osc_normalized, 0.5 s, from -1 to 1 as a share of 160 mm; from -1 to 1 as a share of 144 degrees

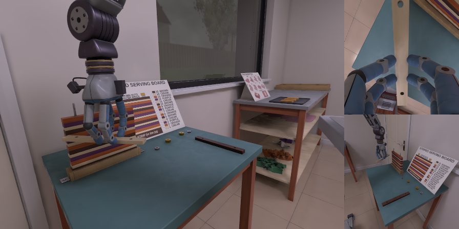R 714 67 992, -1 0 -100, 32 -95 0, 16, tips 19 -16 146, 18 16 146, -18 16 145, -18 -16 146. Base. Camera 385 331 1132, 48 -85 -23, -87 -49 -4

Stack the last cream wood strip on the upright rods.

[0.320, -0.312, 0.552, 0.003, 0.000, 0.232, 0.98, 0.000, 0.000, 0.000, 0.000, 0.000, 0.000, 0.000, 0.000, 0.000, 0.000, 0.000, 0.000, 0.000, 0.000, 0.000]
